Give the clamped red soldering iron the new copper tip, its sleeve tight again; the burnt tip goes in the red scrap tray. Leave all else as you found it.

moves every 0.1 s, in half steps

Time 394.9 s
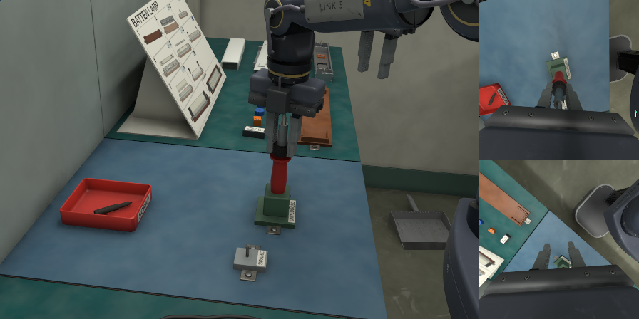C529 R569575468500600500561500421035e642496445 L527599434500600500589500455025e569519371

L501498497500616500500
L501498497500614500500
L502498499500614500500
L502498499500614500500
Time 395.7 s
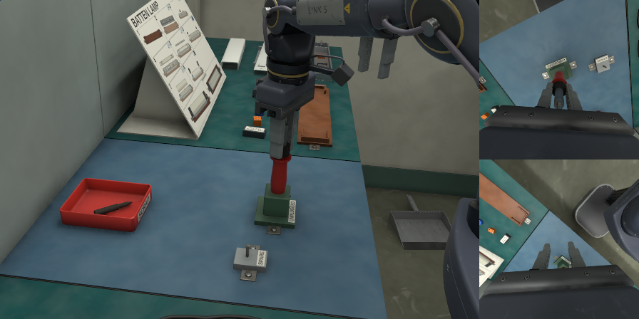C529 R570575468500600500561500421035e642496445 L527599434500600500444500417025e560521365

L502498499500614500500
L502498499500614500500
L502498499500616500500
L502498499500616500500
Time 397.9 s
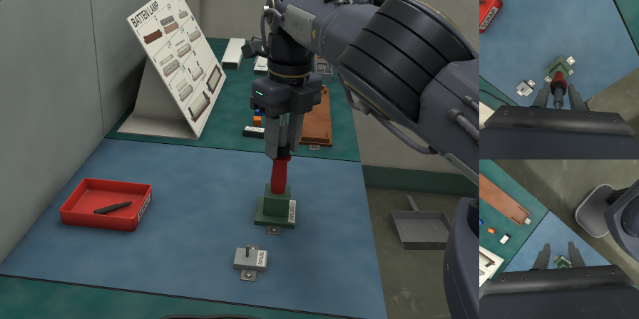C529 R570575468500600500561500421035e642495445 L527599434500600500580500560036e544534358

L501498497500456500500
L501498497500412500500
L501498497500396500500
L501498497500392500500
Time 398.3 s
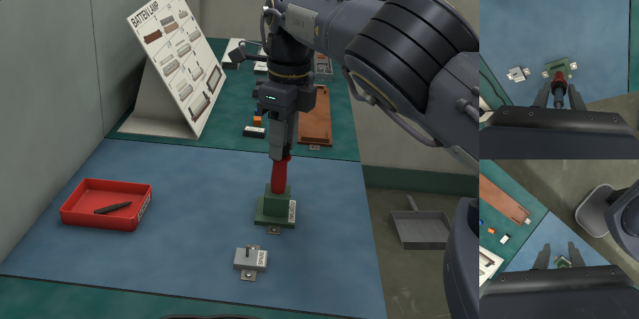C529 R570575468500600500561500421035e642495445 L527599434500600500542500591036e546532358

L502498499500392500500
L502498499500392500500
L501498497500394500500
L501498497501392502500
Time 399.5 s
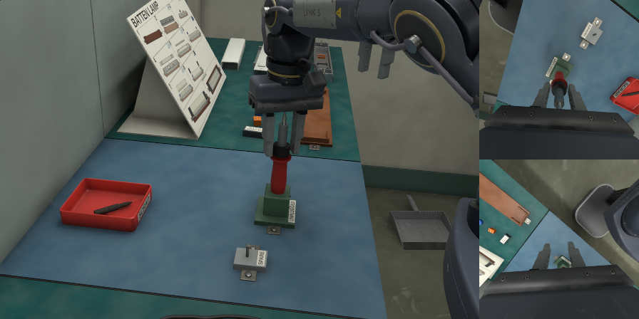C529 R570575468500600500561500421035e642496445 L527599434500600500406500465036e556523363

L501498497500394500500
L501500497500392500500
L502498499500392500500
L502498499501400502500
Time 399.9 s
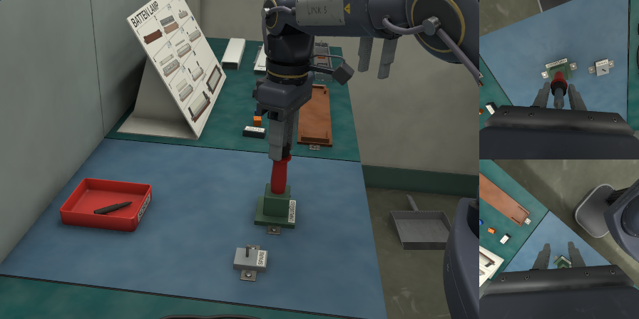C529 R570575468500600500561500421035e642496445 L527599434501600500459500409036e561521366

L501498497501438502500
L503498497500476500500
hold
L501498497500500500464
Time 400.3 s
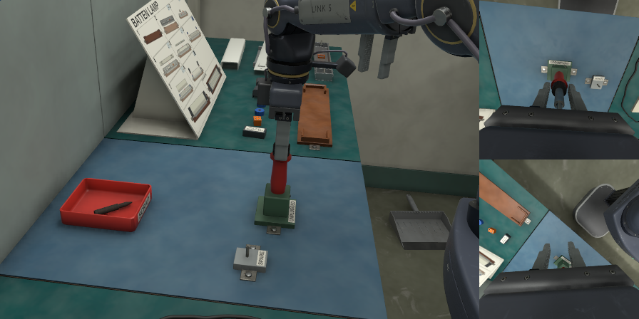C529 R570575468500600500561500421035e642496445 L527599434500600500486500401036e562520367

hold
hold
hold
hold
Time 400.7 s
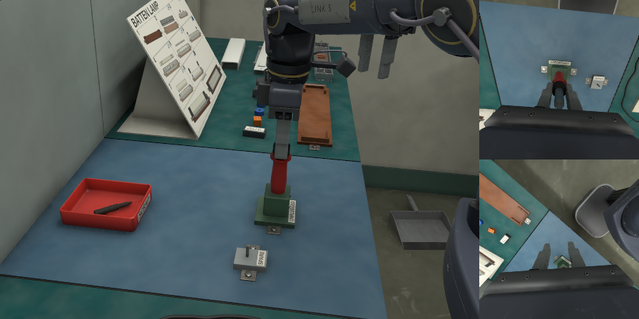C529 R570575468500600500561500421035e642496445 L527599434500600500486500401025e562520367

hold
L501498497500508500500
L501498497500544500500
L501498497500582500500
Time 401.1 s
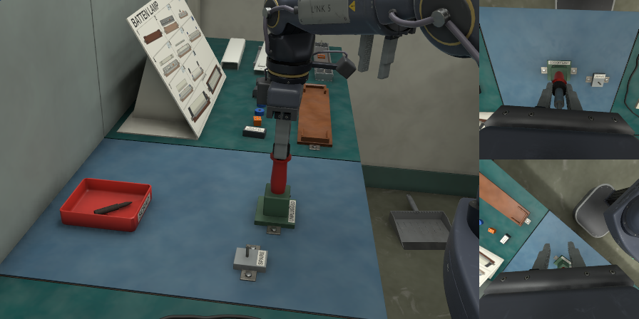C529 R570575468500600500561500421035e642496445 L527599434500600500473500404025e562521366

L501498497500604500500
L502500499500608500500e474514485
L502498499500606500500
L502498499500606500500
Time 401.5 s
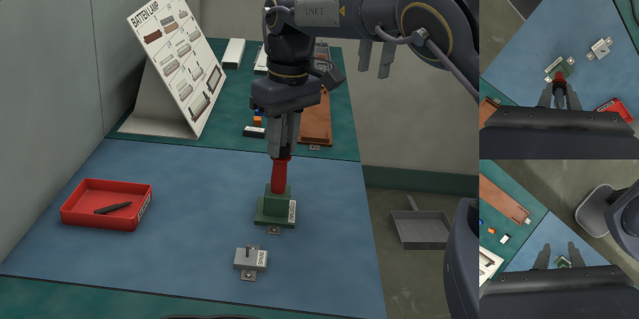C529 R570575468500600500561500421035e642495445 L527599434500600500414500449025e557523364

L502498499500606500500
L502498499500606500500
L502498499500608500500
L502498499500606500500
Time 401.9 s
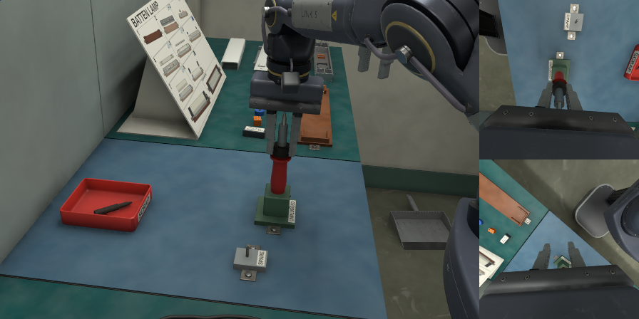C529 R570575468500600500561500421035e642495445 L527599434500600500403500525025e553525362

L502498499500606500500
L502498499500608500500
L502498499500606500500
L504498498500606500500
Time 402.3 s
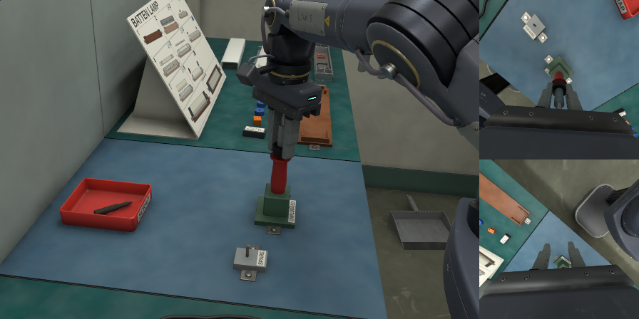C529 R570575468500600500561500421035e642495445 L527599434500600500449500586025e550528360

L504498498500606500500
L504498498499608498500e480522493
L504498498500608500500
L504498498500600500500
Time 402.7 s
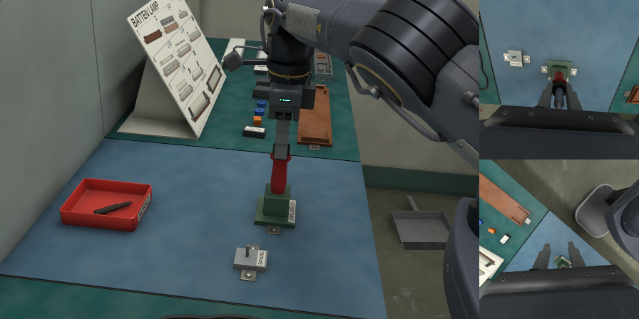C529 R570575468500600500561500421035e642495445 L527599434500600500523500597025e546531358

L504498498500568500500
L501498497500530500500
hold
hold
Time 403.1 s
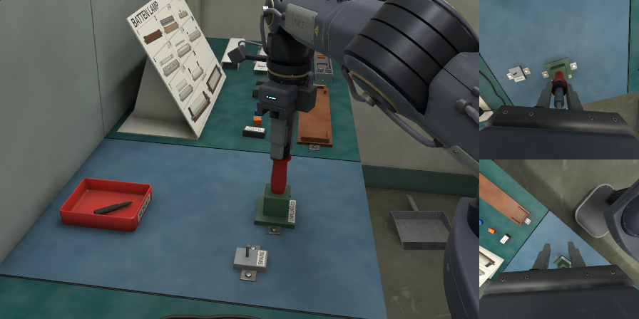C529 R570575468500600500561500421035e642495445 L527599434500600500550500587027e545532358

L502500499500502500523
hold
hold
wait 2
L501498497
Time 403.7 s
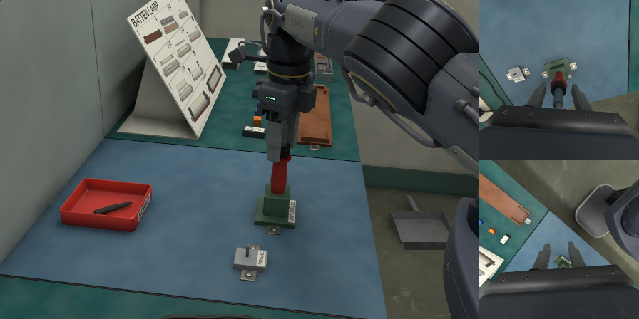C529 R570575468500600500561500421035e642495445 L527599434500600500550500587050e545533358

L501494497
L501484497
L503468497
L503440497
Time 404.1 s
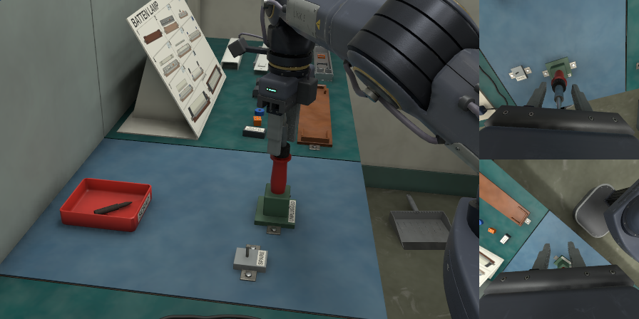C529 R570575468500600500561500421035e642495445 L527595434500600500550500586050e546531358

L503418497
L506408493
L514416481
L529440461
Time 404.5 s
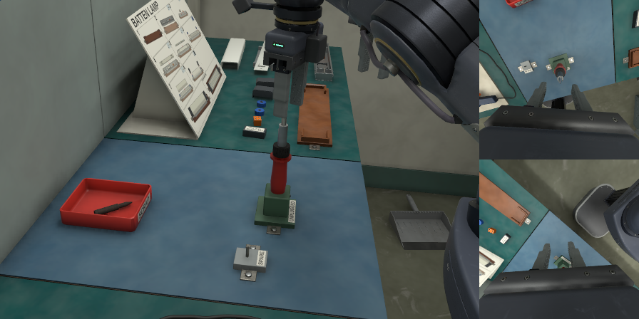C529 R570575468500600500561500421035e642495445 L528579433500600500550500586050e550525357

L544458442
L553478427
L561488419
L561496419e514464416
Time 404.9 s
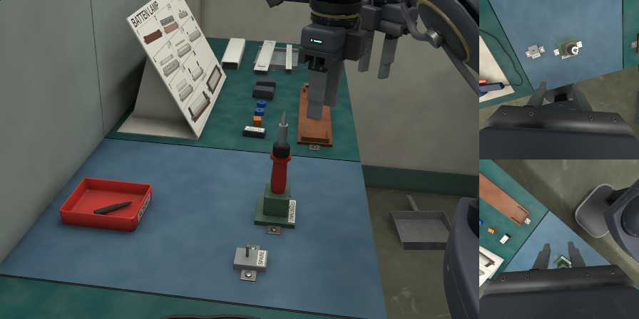C529 R570575468500600500561500421035e642495445 L540573416499600500550500586050e552515341

L557496425e515470424
L543496444
L528496464
L514500483
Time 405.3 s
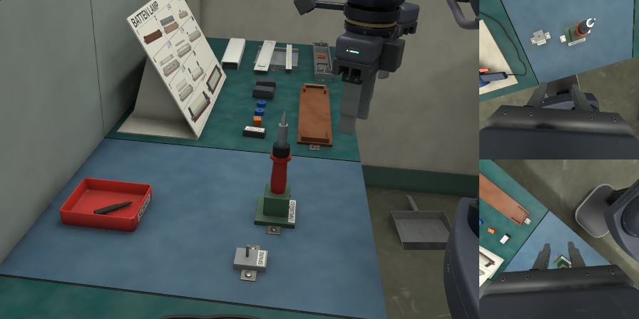C529 R570575468500600500561500421035e641495445 L548573406500600500550500586050e556510329

hold
hold
hold
L503498497
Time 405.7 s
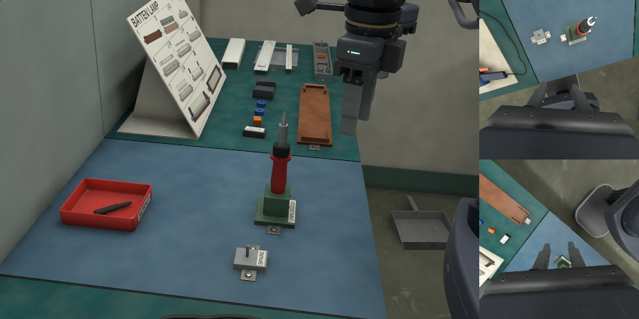C529 R570575468500600500561500421035e641495445 L548573406500600500550500586050e556509328

hold
hold
hold
hold
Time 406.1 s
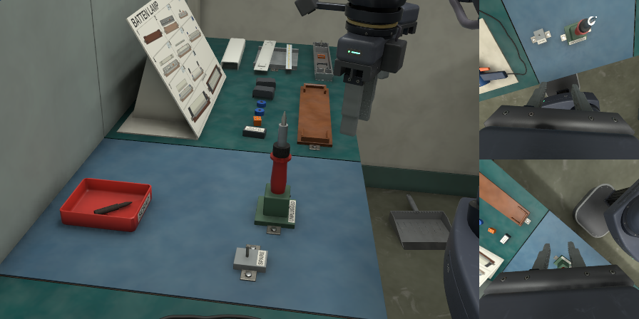C529 R570575468500600500561500421035e642495445 L548573406500600500550500586050e556509328

done
